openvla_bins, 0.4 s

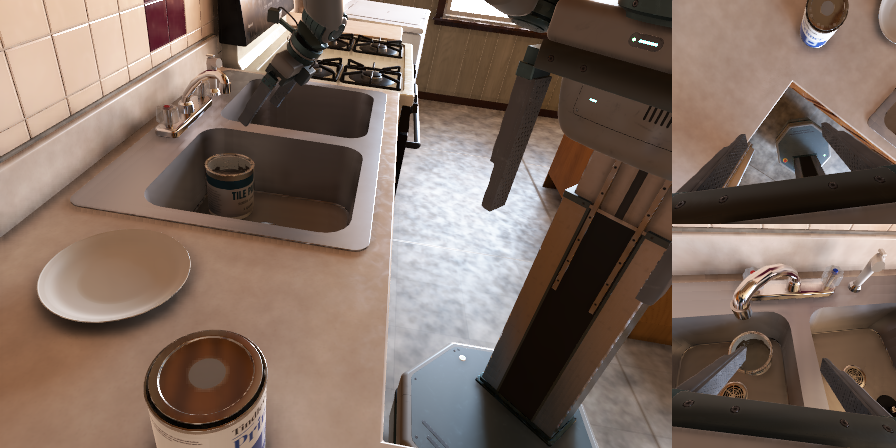R -171 -263 1039, -58 52 62, 38 -50 78, 128. L 188 9 369, -10 82 57, -61 -50 62, 128. Camera 1386, 10 -82 -57

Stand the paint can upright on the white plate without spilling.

106 187 122 134 119 135 255 129 129 128 128 128 128 255
